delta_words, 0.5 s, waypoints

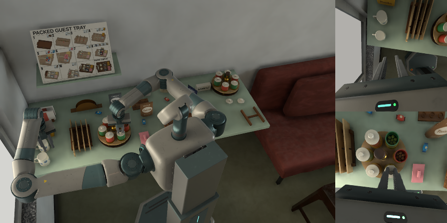R -236 1455 1111, -4 98 18, 98 1 17, 16. L -579 1318 888, 0 100 1, 84 0 54, 30. Base. Camera 1558, 3 75 66, 100 -4 0

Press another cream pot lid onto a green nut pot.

R right 1 down 1 away 1 tipaway 0 open 14 L right 0 B500500500
